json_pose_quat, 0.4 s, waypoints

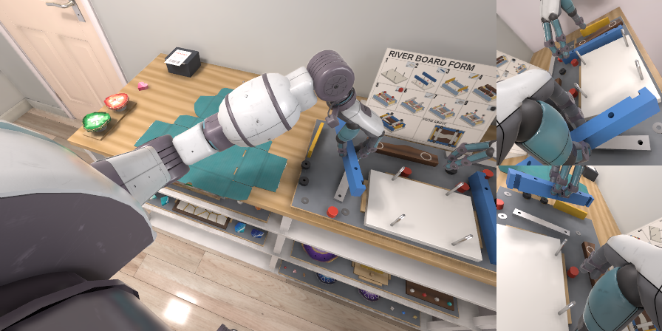R 722 -279 142, 0 0 -100, 26 97 0, 119, tips 21 -14 152, 30 130 154, 6 130 155. L 625 35 147, 0 0 -100, -51 86 0, 17, tips 22 -40 153, 30 -77 154, 5 -78 154. Base. Camera 109 40 674, 49 32 -81, 55 -84 0
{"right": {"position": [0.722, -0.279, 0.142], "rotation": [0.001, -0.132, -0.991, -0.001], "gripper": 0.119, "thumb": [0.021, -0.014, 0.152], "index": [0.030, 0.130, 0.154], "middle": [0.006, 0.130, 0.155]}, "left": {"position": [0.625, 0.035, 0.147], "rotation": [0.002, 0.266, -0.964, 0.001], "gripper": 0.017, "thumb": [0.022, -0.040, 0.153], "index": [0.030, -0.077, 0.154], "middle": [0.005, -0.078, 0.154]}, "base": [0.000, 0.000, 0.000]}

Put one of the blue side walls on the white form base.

{"left": {"position": [0.601, -0.067, 0.152], "rotation": [0.001, 0.480, -0.877, 0.000], "gripper": 0.002, "thumb": [0.025, -0.068, 0.143], "index": [0.030, -0.060, 0.148], "middle": [0.006, -0.069, 0.151]}}
